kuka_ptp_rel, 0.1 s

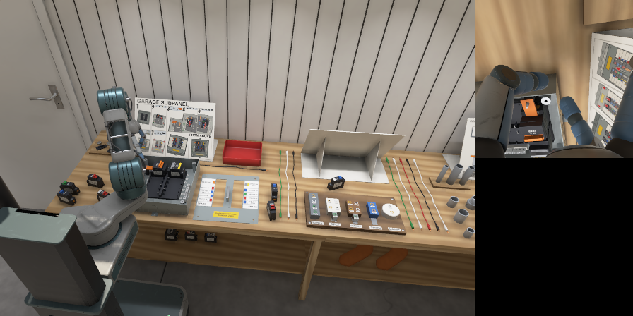R joints 30 -55 31 94 5 58 71, 580 71 917, -3 -6 -100, 64 -77 3, 28, tips 0 -23 157, 124 0 138, 0 24 157, -124 0 138. Torso joints 597. Base. Camera -621 -589 1939, 76 9 -65, 13 -99 1

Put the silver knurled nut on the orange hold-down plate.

PTP_REL {A1 -2.89, A2 2.74, A3 2.22, A4 -3.80, A5 -0.86, A6 1.08, A7 5.78}
GRIP(26.7)
SET_thumb({thumb_x 0.0, thumb_y -2.6, thumb_z 0.9})
SET_index({index_x 2.9, index_y 0.0, index_z -2.0})
SET_middle({middle_x 0.0, middle_y 2.4, middle_z 1.4})
SET_ring({ring_x -1.4, ring_y 0.0, ring_z -1.8})
